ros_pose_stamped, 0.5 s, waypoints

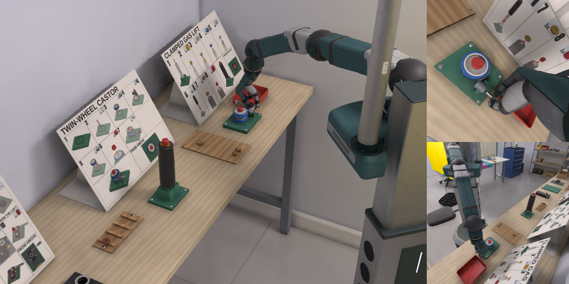R 683 227 38, -26 -41 -87, 60 64 -48, 1, tips 16 34 124, 16 56 125, 7 44 66. Base. Camera -1291 923 1374, 78 -21 -59, -27 -96 -1
pose: {position: {x: 0.6826, y: 0.2267, z: 0.0379}, orientation: {x: -0.345, y: -0.904, z: 0.248, w: 0.052}}
gripper: {position: 0.0005}
thumb: {thumb_x: 0.0156, thumb_y: 0.0344, thumb_z: 0.1240}
index: {index_x: 0.0163, index_y: 0.0557, index_z: 0.1253}
middle: {middle_x: 0.0065, middle_y: 0.0442, middle_z: 0.0663}
base: {forward: 0.0000, left: 0.0000, turn_left: 0.000}

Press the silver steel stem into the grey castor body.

pose: {position: {x: 0.6779, y: 0.2322, z: 0.0379}, orientation: {x: -0.351, y: -0.901, z: 0.248, w: 0.058}}
gripper: {position: 0.0000}
thumb: {thumb_x: 0.0163, thumb_y: 0.0386, thumb_z: 0.1228}
index: {index_x: 0.0170, index_y: 0.0508, index_z: 0.1236}
middle: {middle_x: 0.0065, middle_y: 0.0441, middle_z: 0.0658}
base: {forward: -0.0006, left: 0.0000, turn_left: 0.000}
